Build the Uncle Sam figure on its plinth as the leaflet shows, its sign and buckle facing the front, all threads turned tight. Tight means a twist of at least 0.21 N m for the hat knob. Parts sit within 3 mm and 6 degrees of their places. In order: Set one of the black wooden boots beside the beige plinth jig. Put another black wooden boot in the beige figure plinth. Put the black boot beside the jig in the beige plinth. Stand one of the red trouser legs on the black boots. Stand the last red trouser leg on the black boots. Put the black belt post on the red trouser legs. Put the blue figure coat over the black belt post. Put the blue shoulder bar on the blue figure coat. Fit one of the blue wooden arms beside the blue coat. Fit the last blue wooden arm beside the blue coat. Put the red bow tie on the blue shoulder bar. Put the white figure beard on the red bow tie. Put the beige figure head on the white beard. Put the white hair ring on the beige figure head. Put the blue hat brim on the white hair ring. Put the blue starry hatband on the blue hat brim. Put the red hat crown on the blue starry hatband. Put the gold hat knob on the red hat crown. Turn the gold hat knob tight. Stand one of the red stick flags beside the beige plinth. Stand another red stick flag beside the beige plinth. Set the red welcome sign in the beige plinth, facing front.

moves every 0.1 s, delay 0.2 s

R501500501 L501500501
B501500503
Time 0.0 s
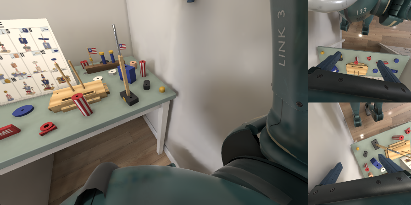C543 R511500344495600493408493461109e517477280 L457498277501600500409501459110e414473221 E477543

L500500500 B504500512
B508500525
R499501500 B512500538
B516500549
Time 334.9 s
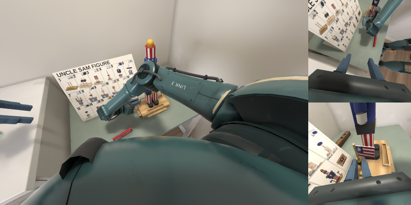C551 R476628352562540568574500433013e499557319 L396579295544582536563500422051e373527200 E471552

hold
R497498497
R493495492
R488492487
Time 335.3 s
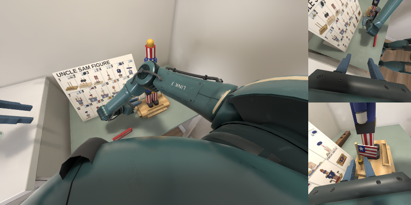C551 R476629351562540568574500433025e499557319 L396579295544582536563500422051e373527200 E471552

R486491485
R489487483 L504502502
R496480481499500501500 L512506505500499500500
R506471480498500502500 L523511509500495499491
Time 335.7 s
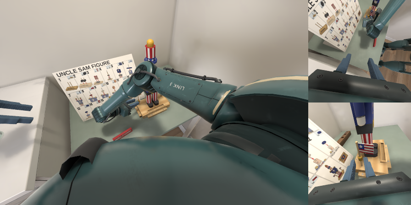C551 R472626347562540568574500433025e496556317 L396579295544582536563500422051e373527200 E471552

R516464480497501503500 L532516513501490499500
R525460481496501504500e522461522 L538519516502486499500e501494514
R530459483495500504500e525452520 L540520518502483499500
R534460486495500504500e523444513 L541519518502482498500e502492525
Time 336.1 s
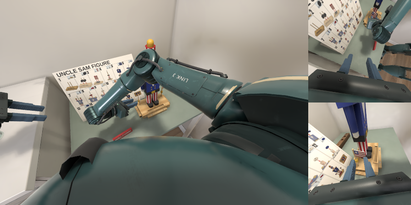C551 R474615339560544567574500433025e499547321 L404583299542582539568500427042e373527203 E471552

R536464490495501504500e523440506 L540519517502483498500e502498529
R538467494495502505500e529443504 L538519515502484498500e503505532
R539470499494502505500e539455507 L538518515503484499500e503516534
R541472503494501505500 L538518515503483499500e504524537
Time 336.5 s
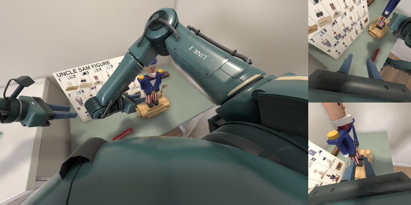C551 R487599333557552564575500433025e508525327 L421592306533580550584500445042e373524213 E471552

R544475507494501505500 L539519516503482499500
R545477512494501505500 L540519517503482499500
R546480517493500506500 L541518517504482499500
R545484521493500506500 L541519517504482499500
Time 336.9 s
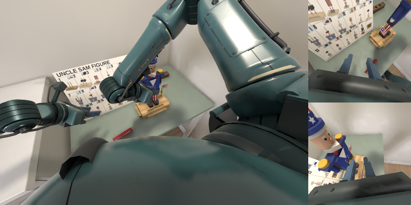C551 R504586334553561559574501433025e528509331 L437600312521578558594500465042e375532229 E471552

R544488526494500506500 L542519516503482499500e534529553
R542491530494500505500e575509490 L542519515503483499500e543524553
R540494534494500505500e570516486 L542519515503483500500e548526548
R538496537494501505500e562521484 L542521514503483500500e553531542
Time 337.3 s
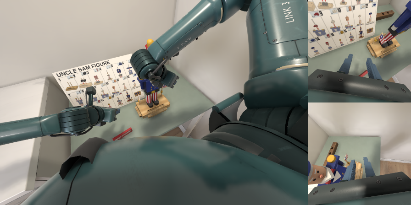C551 R522579343547571553574501433025e561504331 L455608319506576565599500490042e386546251 E471552

R535498540495500505500e553530485 L541521515503482500500e556531535
R533500542496500504500e543535487 L539520515503483500500e559525529
R530502541496500503500e530529490 L534519516502485500500e554513524
R525502537497500503500e518519493 L525517518502489500500e545506518
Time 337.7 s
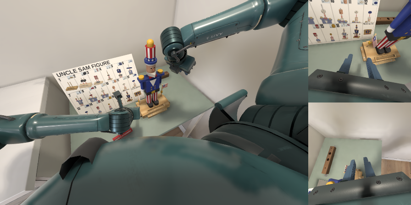C551 R538577359541579546574501433025e587513325 L472616326490573568599500515042e407558269 E471552

R517501528e509511496 L511514523501494500500
R510500519e504508499 L500512525500498500500
R504500510 L494509523
R501500503500500500500 L494506518
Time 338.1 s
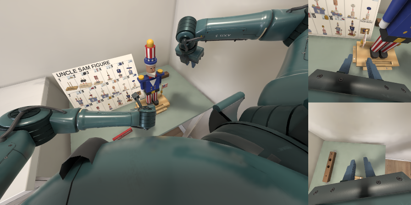C551 R549578374538582542574501432025e596522322 L483624333478571567595500531042e425562277 E471552

L496503510
hold
hold
L500500500
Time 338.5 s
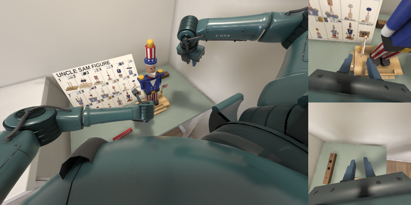C551 R550578376538582542574500432025e597524322 L481627341478571567595500532042e427563277 E471552

L499500502
L497502509
L494504516500499500500
L494506519
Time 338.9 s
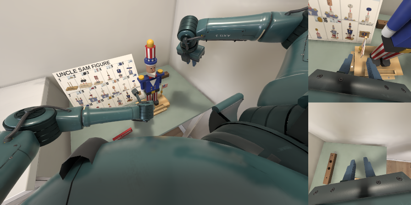C551 R550578376538582542574501432025e597524322 L481627342478571567595500531042e427563277 E471552

L494506518
L496505515
L497503511
L498502507
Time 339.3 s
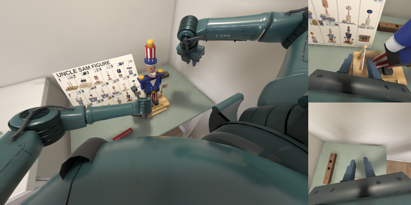C551 R550578376538582542574501432025e597524322 L478629349477571567595500532042e429564277 E471552

L498502505
hold
hold
L500500500500500500460
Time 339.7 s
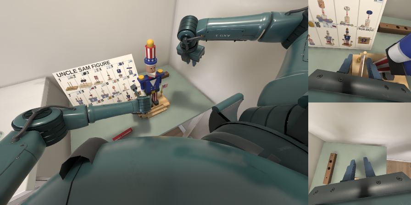C551 R550578376538582542574501432025e597524322 L477630352477571567595500532042e430565278 E471552

L500500500500500500460
L499500500500500500460
hold
hold
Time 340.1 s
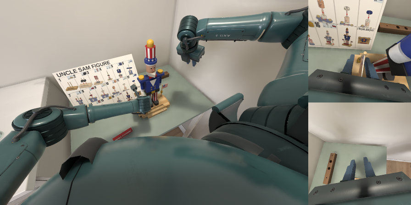C551 R550578376538582542574501432025e597524322 L477630352477571567595500532027e430565278 E471552

hold
hold
hold
L501500501500505500500
L501500501500513500500
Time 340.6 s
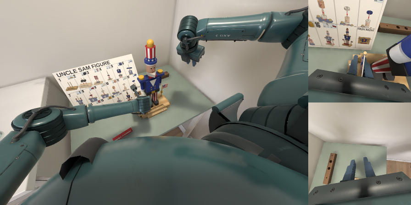C551 R550578376538582542574501432025e597524322 L477630352477571567595500532013e430565277 E471552

L501499501501522500500
L501500500501528500500e470486494
L501500500500533500500
L501500500499535500500
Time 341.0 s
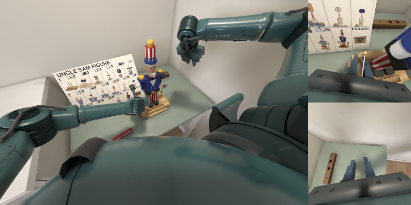C551 R550578376538582542574501432025e597524322 L477630352493571570599500511013e424563276 E471552

L501500500499535500500e481475497
L501501499500535500500
L502502498499533500500
L502502498500530500500
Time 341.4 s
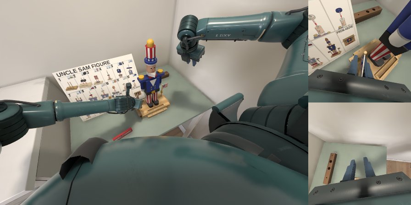C551 R550578376538582542574501432025e597524322 L478630352527571565592500462013e414554274 E471552

L501501499500526500500e538459517
L500500500501523500500e527481510
L501500500500522501500e514500505
L500501499500519500500e504510502
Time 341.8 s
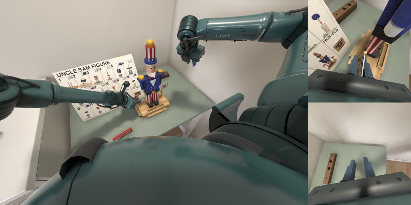C551 R550578376538582542574501432025e597524322 L478630352552570549569500428013e421538279 E471552

L500501499500515500500e502510501
L500501499500510500500
hold
hold
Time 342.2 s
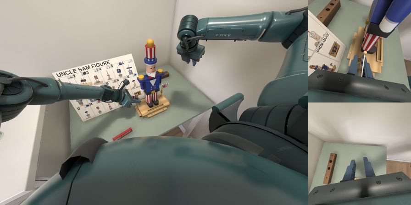C551 R550578376538582542574501432025e597523322 L478629352563570534549500413013e425539281 E471552

L500501500500500501512
hold
hold
L500499500
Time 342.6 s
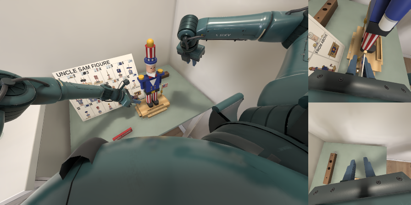C551 R550578376538582542574501432025e597523322 L478630352563571533546500411022e426539281 E471552

hold
R497497498499498500500 L497496498
R493493493499495501500 L492490495
R488489487497490502500 L487485493
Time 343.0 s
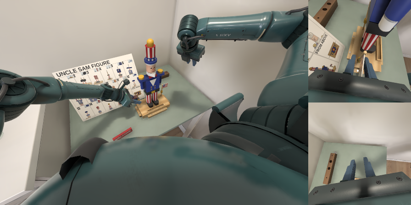C551 R550578376538582542574500433025e597523322 L478629351563571533546500411025e426539281 E471552

R484487482495484504515 L485483492
R480486479493479505500 L482489490500497500500e478488491
R477487477492477505500 L480500488500494500500
R475488476491476504500 L475509485500488499500
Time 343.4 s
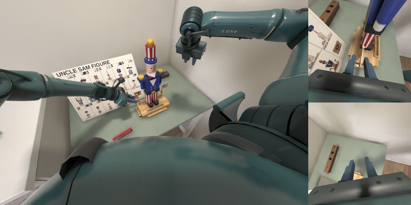C551 R544573370527586544585500447035e599523320 L472623349562571533547500412025e421533279 E471552

R475491475491475503500 L471512482500481499500
R475493475491474502500 L468509479500477500500
R474495475491474501500 L468503478499475500500
R474497476491475501500e495491502 L468496478499474500500e450523458
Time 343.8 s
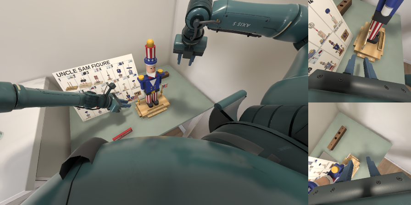C551 R534569360508592539598500480040e602524317 L461627342554570546565500424025e408533272 E471552

R474500476492475500500 L468491478499474501500e452535449
R473501476493474499500 L467486477498474501500
R473504476494474499500 L467481479499474501500
R474507477495474499500 L469477480499474501500
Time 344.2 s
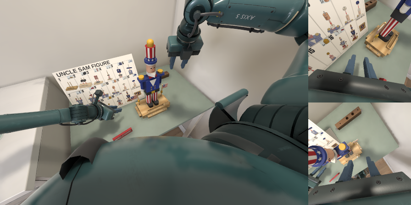C551 R524568350496596528599500517040e600521318 L448625332534571561588499452025e388542255 E471552

R474509478496474499500 L470474480499474501500
R474510479498474499500 L471472480499475501500e489494479
R474512480499474499500 L472471481498476500500e492487485
R474515480500474500500 L473469481498476500500
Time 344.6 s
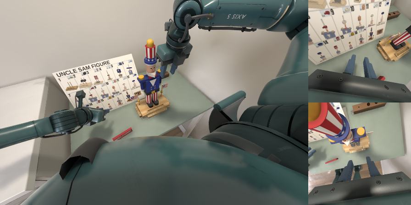C551 R512571340489598519585500552040e595518322 L436615323509573568599500488025e379548240 E471552

R474517481500474501500 L473469481498476500500
R474518482501474503500e483498509 L473468481497476500500
R474520483502475504500e484500509 L473468481497476500500
R474522483502476505500 L474468481497476499500
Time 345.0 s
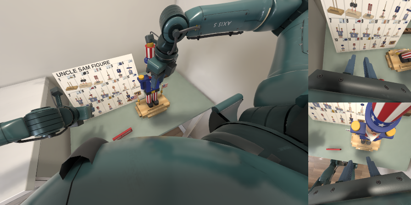C551 R502577331483598513560500580040e587517327 L424602315486575565598500522025e376543233 E471552

R474524484502476506500 L474469481497476499500
R475525485502476507500 L473469481496476498500e500480495
R476526486502477508500 L472470481496476498500
R477528486501477510500 L470472482497475498500e500481493
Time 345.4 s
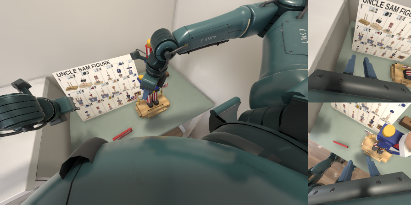C551 R491586324472596508528500596040e580519331 L413588307466577553584500554025e375537229 E471552

R477529487501477511500 L469477481497475497500e501483492
R478530488500478511500 L468484483497476497500
R479531488499479511500 L467493484497478497500
R481532488498480512500 L471502488498484498500
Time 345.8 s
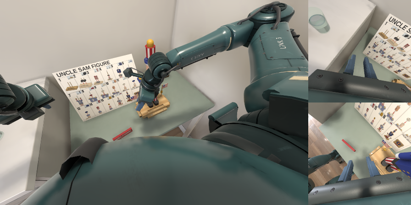C551 R481598318458591498494500600040e575526334 L401578299453581535560500580025e374529226 E471552

R482533489497479512500 L478508492
R484534490496479512500e488524505 L487508496
R485535491495480512500 L494504499
R487534491495482511500
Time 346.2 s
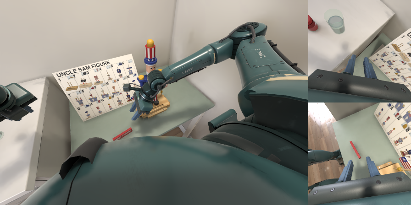C551 R473612313447582480465500594040e571536337 L390579294450583524545501589025e373529221 E471552

R489532492495483510500
R492528494497488508500 L500500500
R495522496499494504500
R497514497
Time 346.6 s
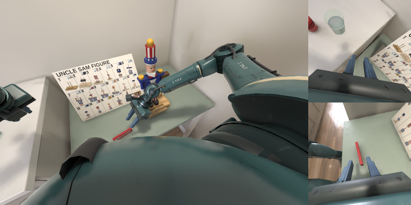C551 R468626310443571460443500582040e567551337 L389579294450583524545501589025e373530219 E471552

hold
R500502500500500500500
hold
hold
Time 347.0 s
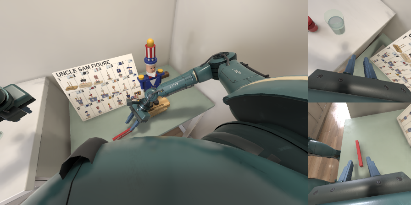C551 R466630309442570458440499580040e565557336 L389579294450583524545501589025e373530219 E471552

R500500500
R499506499
R498513498
R498516497
R498514498
